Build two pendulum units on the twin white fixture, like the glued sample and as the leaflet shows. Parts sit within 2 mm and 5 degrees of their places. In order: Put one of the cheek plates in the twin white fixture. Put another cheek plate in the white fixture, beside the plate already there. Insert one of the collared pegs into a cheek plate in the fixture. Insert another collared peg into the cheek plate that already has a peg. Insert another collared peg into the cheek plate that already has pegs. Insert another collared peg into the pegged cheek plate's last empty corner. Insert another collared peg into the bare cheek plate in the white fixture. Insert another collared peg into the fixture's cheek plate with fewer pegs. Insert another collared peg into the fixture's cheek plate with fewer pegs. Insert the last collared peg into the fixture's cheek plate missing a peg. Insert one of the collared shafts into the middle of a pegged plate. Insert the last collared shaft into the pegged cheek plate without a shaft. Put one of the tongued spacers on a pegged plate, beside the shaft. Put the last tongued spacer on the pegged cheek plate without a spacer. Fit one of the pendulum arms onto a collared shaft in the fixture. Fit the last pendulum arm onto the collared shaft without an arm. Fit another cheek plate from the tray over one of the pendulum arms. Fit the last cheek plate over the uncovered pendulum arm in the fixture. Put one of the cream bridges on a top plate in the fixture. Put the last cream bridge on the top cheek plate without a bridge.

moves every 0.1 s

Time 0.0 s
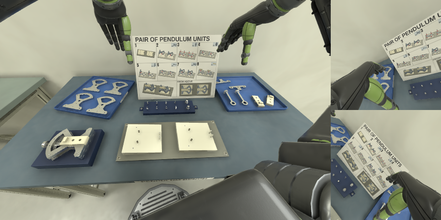C548 R558536349500600499467500594096t515488623i521606624m504606625r487607622l472604602e614536295 L470532341500600500534500406096t515512623i521394624m504394625r487393622l472396602e419509274

R499499499 L499499498
B499503496
B496509486
R499498497 B492518471
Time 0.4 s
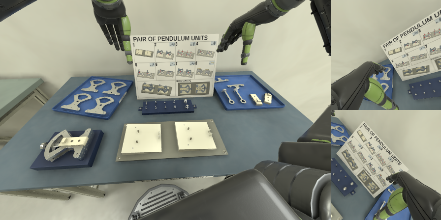C548 R557537348500600499467501594096t515488623i521606624m504606625r487607622l472604602e613536296 L469532340500600499534499406096t515512623i521394624m504394625r487393622l472396602e418509273

B489527458
B487536446
B485542437
B483546430
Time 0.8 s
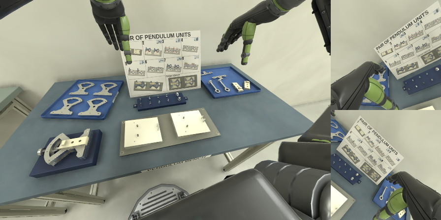C548 R557536348500600500466500594096t515488623i521606624m504606625r487607622l472604602e614536300 L469532340500600500534500406096t515512623i521394624m504394625r487393622l472396602e418509274

B482548427
B483549426
B484547428
B484544433
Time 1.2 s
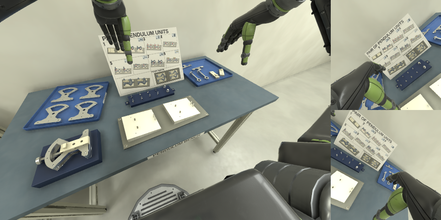C548 R557536349500600500467500594096t515488623i521606624m504606625r487607622l472604602e614537300 L470532341500600499534500406096t515512623i521394624m504394625r487393622l472396602e419509274

B485538441
B488532451
L501499501 B491523463
B494514477
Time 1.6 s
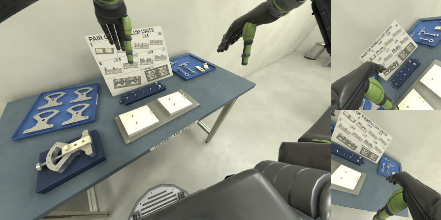C548 R558536349500600500467500594096t515488623i521606624m504606625r487607622l472604602e615537298 L470532341500600500534500406096t515512623i521394624m504394625r487393622l472396602e420509275

hold
hold
B500500500
Rm500498500
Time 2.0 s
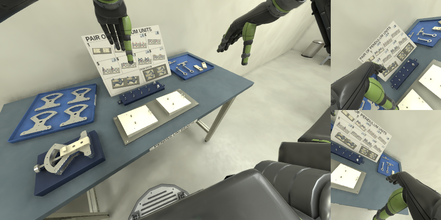C548 R558537349500600499467501594096t515488623i521606624m504606625r487607622l472604602e614537295 L470532341500600499534499406096t515512623i521394624m504394625r487393622l472396602e419508274

Ri498500500m500481499r500489501l500498501
Ri496500500m500456485r500458494l502476507
Ri495500500m502446462r502437467l506446496
Rm502461457r503452448l507440467
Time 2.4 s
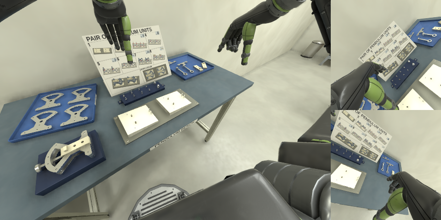C548 R558536349500600499467500594076t515488623i516605624m505551597r489548600l476560604e614537295 L470532341500600499534500406096t515512623i521394624m504394625r487393622l472396602e419509274

Ri498500500m502484471l505464455
Rl501491467
Rm500499494l500501486
Rm500500495r500500498l500501496
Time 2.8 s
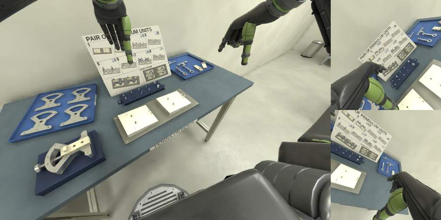C548 R558536349500600499467501594072t515488623i515606624m506543576r490540570l479538562e614537295 L470532341500600499534499406096t515512623i521394624m504394625r487393622l472396602e419509274

Rr500500496l500501497
Li501500500r500511501l500502501
Li502500500m501500500r500542494l502524507
Li502500500m502500500r502563467l506554496
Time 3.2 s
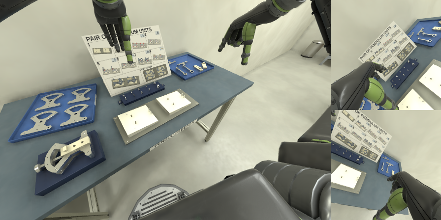C548 R558536349500600499467501594072t515488623i515606624m506543574r490540567l478539560e614537295 L470532341500600499534499406096t515512623i523395624m505394625r487426619l473413608e419509274

Lr503549448l507560468
Ll504536455
Ll501509466
Lr500500496l500499488
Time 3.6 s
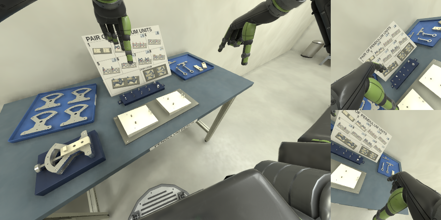C548 R558536349500600499467501594072t515488623i515606624m506543574r490540567l478539560e614537295 L470532341500600499534500406096t515512623i523394624m506394625r490461571l478462564e419509274

Rt500501500i500499500 Lt500499500i500501500m500501500r500499495l501499494
R502501500500501500500t500512502i500489502 L496501499t500489501i500508501m500511500
R506504503500502500500t500513501i500487501 L490504501
R514511508500505500500t500514501i500485501 L478510503i501507501m500505500
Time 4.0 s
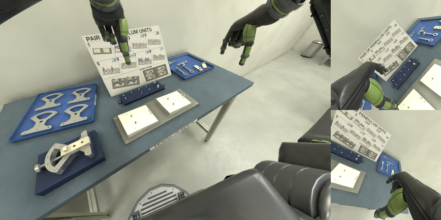C548 R560538350500600499469501595054t515500625i515593625m506543574r490540567l478539560e615537295 L467534341500600499533500406084t515502624i523402625m506404625r490460566l479461559e417509274

R522518513501508500500t500511500i500488500 L466517506t500496501m500502500
R529524517501510500500t500511500i500488500 L456523508t500499500i500502500
R533526519500511500500t500512500i500489500 L451527509
R531525518500510500500t500511500i500488500 L448528510t500501500e468520488
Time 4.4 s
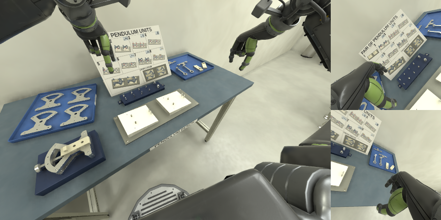C548 R573549358499600499483501599032t515514625i515578626m506543574r490540567l478539560e619543290 L448544345500600499533499406080t515500624i524405626m506405625r490460566l479461559e405517271

R526521514501508499500t500509500i500488500 L447528510501500500500
R519515510501506499500t500509500i500488500 L447527509
R512508506501504500500t500510500i500495500 L448527509
R505503502500503500500t500501499i500498499 L447528510
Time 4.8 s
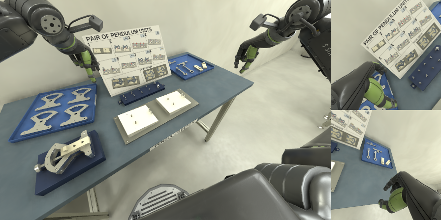C548 R580555362500600500491500600014t515526625i516566626m506543574r490540567l478539560e621545286 L426557350500600500533500406081t515501625i524405625m506405625r490460566l479461559e392527265

R502500500t501512497i502486496m500500499r500501498l501500499 L447528510
Rt500504500i500498500m500500501r500500499l501500500 L447528510501499500500e485518490
Rt501513497i501490497m500500499r500500499l500500499 L448528510e487515489
Rt502524491i503479491m500500497r500500497l500500497 L449527509
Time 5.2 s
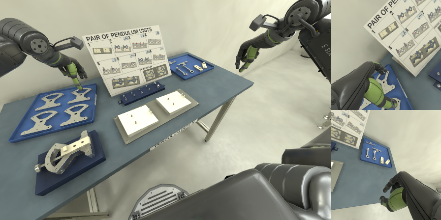C548 R581555363500600500492500600000t516536622i517555623m506543573r490540565l479539559e621546286 L403569355500600500534500406081t515501625i524405625m506405625r490460566l479461559e386535261

Rt500503500i500498500m500501500r499500500l500499500 L449527509
Rt499490503i497513504m500500502r500500502l500500501 L456526508
Rr500500502l500500502 L467525506
Rt499493502i497507502 L480521503
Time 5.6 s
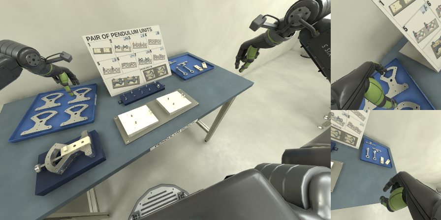C548 R581555363500600500492500600007t515532624i516563625m506543574r490540566l479539559e621546286 L386581358500600500534500406081t515501625i523405625m506405625r490460566l479461559e384542259

L491515501
Ri499500500 L497508500
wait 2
R499499499
hold
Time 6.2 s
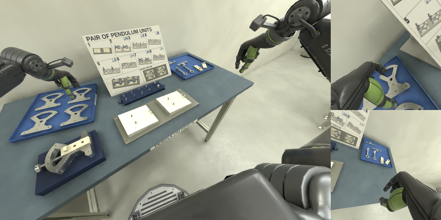C548 R581555363500600500492500600009t515530625i515563625m506543574r490540566l478539559e621546286 L385584358500600501534501406081t515501625i523405625m506405625r490460566l479461559e383545259

hold
R499498498
R498497498 L499498498
hold
R499498498
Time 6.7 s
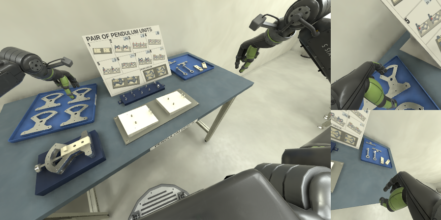C548 R580555362500600500492500600009t515530625i515563625m506543574r490540566l478539559e621545286 L385584358500600501534501406081t515501625i523405625m506405625r490460566l479461559e383545259

hold
hold
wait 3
L499504501
L499510503
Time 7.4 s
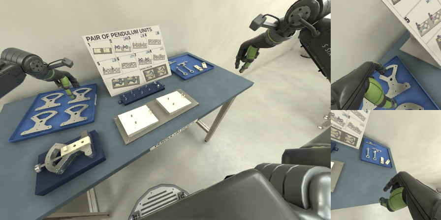C548 R580555362500600500492500600009t515530625i515563625m506543574r490540566l478539559e621545286 L385585359500600501534501406081t515501625i523405625m506405625r490460566l479461559e383545259

L498518504
L497522504501500501500
L498518503
L499512500500500500500e501502501
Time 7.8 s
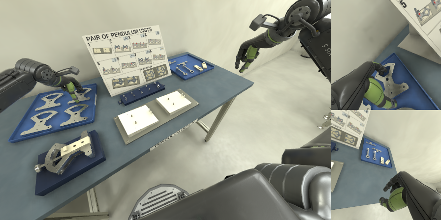C548 R580555362500600500492500600009t515530625i515563625m506543574r490540566l478539559e621545286 L384594361499600501534501406081t515501625i523405625m506405625r490460566l479461559e384549261

hold
hold
hold
hold
L499500499
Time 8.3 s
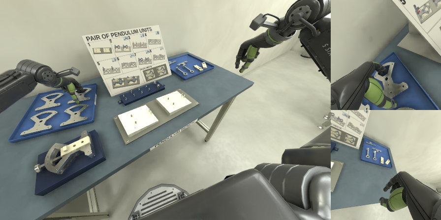C548 R580555362500600500492500600009t515530625i515563625m506543574r490540566l478539559e621545286 L384594361499600501534501406081t515501625i523405625m506405625r490460566l479461559e384548261

L500501499
L500502499
L500502499
L499502499
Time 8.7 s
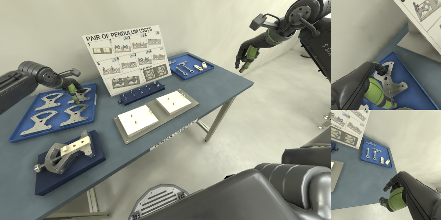C548 R580555362500600500492500600009t515530625i515563625m506543574r490540566l478539559e621545286 L384595361499600501534501406081t515501625i523405625m506405625r490460566l479461559e384549261

L499502499
L499502499
L500503499
L500499499
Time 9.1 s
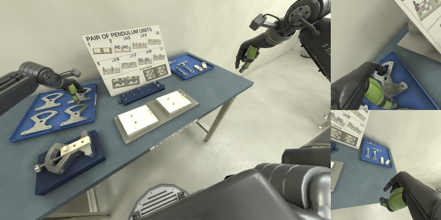C548 R580555362500600500492500600009t515530625i515563625m506543574r490540566l478539559e621545286 L384596361499600501534501406082t515502625i523405625m506405625r490460566l479461559e384549261

Lm501500500
hold
hold
L499499498
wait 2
